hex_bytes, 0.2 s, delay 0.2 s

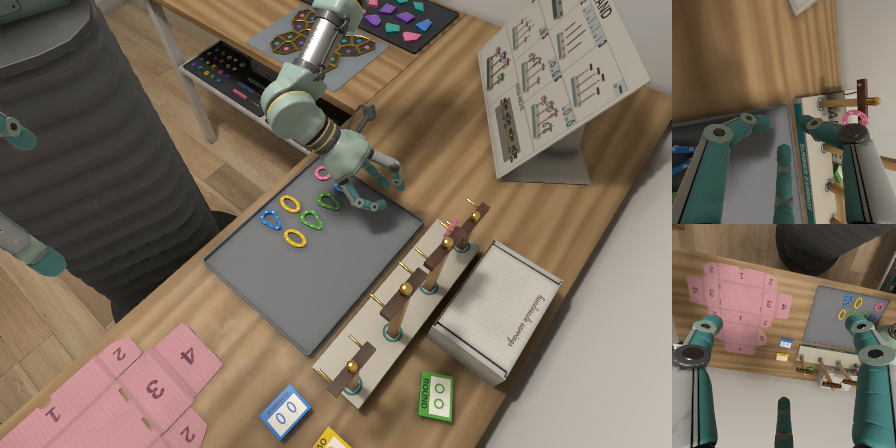R -290 254 167, 0 100 0, 87 0 50, 142, tips 0 -82 147, 71 41 147, -71 41 147. L 75 611 441, 70 69 -19, 68 -72 -12, 37, tips 0 27 147, 23 -13 146, -23 -13 147. Base. Camera 690, -3 86 52, 100 3 0

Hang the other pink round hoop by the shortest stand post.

8008008008008008000008008008008008008008008008008837727B294C8796E8BC7800800800800800800800800800800800800
